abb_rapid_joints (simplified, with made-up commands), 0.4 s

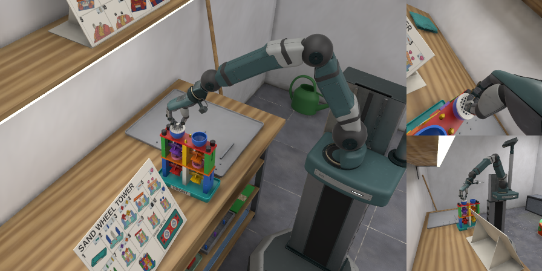R joints 66 24 100 18 -1, 314 -549 302, 0 -3 -100, 42 -91 2, 6, tips 15 34 124, 21 55 125, 4 55 126. Torso joints 674. Base. Camera 1272 234 1332, -62 -43 -66, -59 81 3
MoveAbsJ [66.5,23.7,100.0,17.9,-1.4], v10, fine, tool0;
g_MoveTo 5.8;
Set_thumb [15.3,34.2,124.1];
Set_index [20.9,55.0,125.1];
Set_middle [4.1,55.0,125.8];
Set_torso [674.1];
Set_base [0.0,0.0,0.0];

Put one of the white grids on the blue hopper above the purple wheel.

MoveAbsJ [66.6,24.0,100.1,17.4,-1.5], v10, fine, tool0;
g_MoveTo 0.0;
Set_thumb [14.6,41.2,122.1];
Set_index [21.3,50.9,123.5];
Set_middle [4.5,49.8,123.6];
Set_base [0.2,0.0,0.0];
